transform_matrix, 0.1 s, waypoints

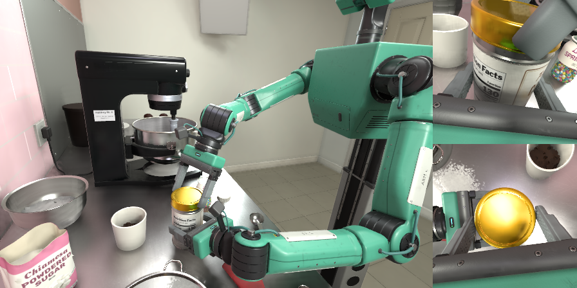R 666 271 139, 35 30 -89, 66 -75 0, 88. L 669 272 56, 60 -77 -21, -79 -61 0, 82. Camera 673 760 454, -14 -93 -33, -99 12 5
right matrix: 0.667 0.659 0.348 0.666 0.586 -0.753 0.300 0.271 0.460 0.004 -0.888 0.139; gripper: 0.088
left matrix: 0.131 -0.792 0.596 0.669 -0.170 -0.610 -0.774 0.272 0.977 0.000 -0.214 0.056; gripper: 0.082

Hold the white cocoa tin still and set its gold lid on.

right matrix: 0.672 0.651 0.353 0.666 0.579 -0.759 0.296 0.271 0.461 0.005 -0.887 0.135; gripper: 0.078
left matrix: 0.128 -0.793 0.596 0.669 -0.170 -0.609 -0.774 0.272 0.977 -0.002 -0.213 0.056; gripper: 0.072
